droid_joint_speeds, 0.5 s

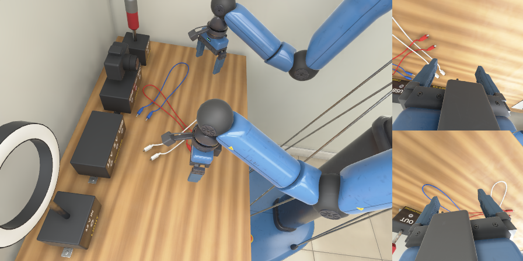R joints 17 4 112 1 -113 120, 441 -322 120, 6 0 -100, -68 73 -4, 94. L joints -17 4 112 0 -111 -161, 448 100 121, 8 -3 -100, -2 100 -3, 94. Torso joints 793. Base. Camera 482 405 731, -4 -56 -83, -99 -10 11

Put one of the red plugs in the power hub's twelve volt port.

[0.01, -0.10, 0.10, 0.01, 0.16, -0.47, 0.54, -0.10, -0.05, 0.01, -0.08, 0.16, 1.15, 0.56, 0.000, 0.000, -0.001, -0.001]
